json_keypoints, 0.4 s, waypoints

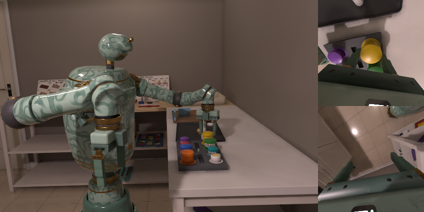R 341 -563 192, 1 0 -100, -1 100 0, 110. L 513 196 84, 0 1 -100, 98 -19 0, 58. Base. Camera 656 -1160 490, -28 94 -19, 96 28 -4
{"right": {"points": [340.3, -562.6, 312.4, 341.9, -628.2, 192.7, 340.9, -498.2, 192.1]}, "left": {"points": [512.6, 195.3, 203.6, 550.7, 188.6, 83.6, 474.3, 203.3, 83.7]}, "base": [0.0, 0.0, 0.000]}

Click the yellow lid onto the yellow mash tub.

{"right": {"points": [340.1, -562.5, 312.4, 341.8, -628.1, 192.7, 340.8, -498.1, 192.1]}, "left": {"points": [512.4, 195.3, 192.2, 545.8, 189.4, 72.2, 479.2, 202.4, 72.2]}}
